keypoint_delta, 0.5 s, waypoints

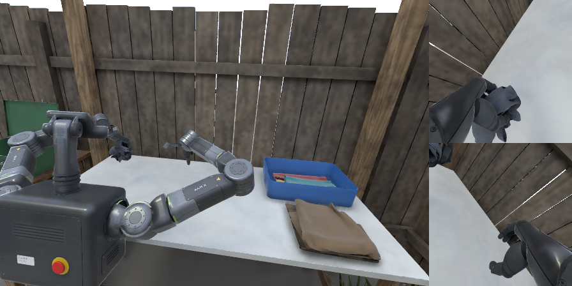R -127 448 957, 4 95 31, -25 -29 92, 54, tips 15 12 124, 21 81 125, 4 81 126, -12 82 121, -28 84 110. L -504 476 1030, -6 99 -11, -58 -12 -81, 30, tips 15 -23 124, 21 -67 125, 4 -69 125, -13 -63 121, -27 -65 109. Base. Camera 641, 1 35 94, 100 -4 0

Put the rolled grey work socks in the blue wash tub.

R501500501500501494497500502t500499500i500501500m500501500r500500500l500500500 L547489512518499488489501492t500499500i500500500m500499500r500500500l500499500 B500500500
